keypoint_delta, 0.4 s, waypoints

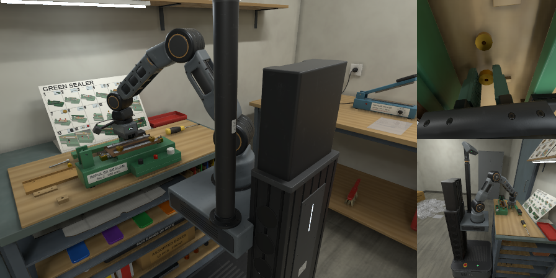R -332 418 927, 0 100 -1, -72 1 69, 22. Base. Camera 467, -1 39 92, 100 2 0

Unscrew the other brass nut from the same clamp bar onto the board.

R501524499504500487491499516 B500500500
